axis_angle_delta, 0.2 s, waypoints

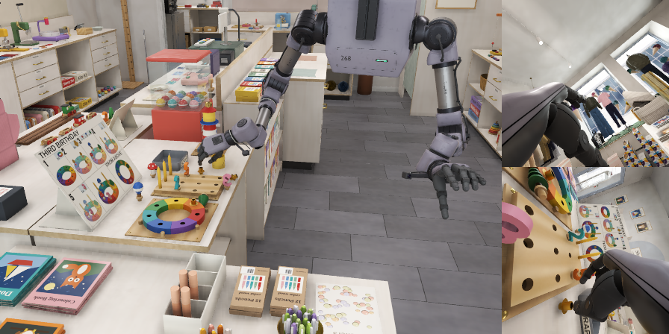R 229 -565 69, -22 -58 -79, 82 -55 18, 18, tips 15 24 124, 22 69 126, 5 43 74, -11 40 66, -27 38 59. L 602 333 269, 84 29 -45, -42 -16 -89, 96, tips 15 12 123, 26 -105 124, 5 -106 125, -16 -106 122, -40 -102 103. Base. Camera 1654 290 779, -83 -38 -41, -42 91 -1

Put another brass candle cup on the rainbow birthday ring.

right position: -0.8 -0.3 0.0; rotation: -0.61 0.65 0.46 3.0; gripper: 1.8; thumb: 0.0 0.0 0.0; index: 0.0 0.0 0.0; middle: 0.0 0.0 0.0; ring: 0.0 0.0 0.0; little: 0.0 0.0 0.0
left position: 0.0 0.0 0.0; rotation: 0.65 -0.18 0.74 0.1
base: 0.0 0.0 0.0
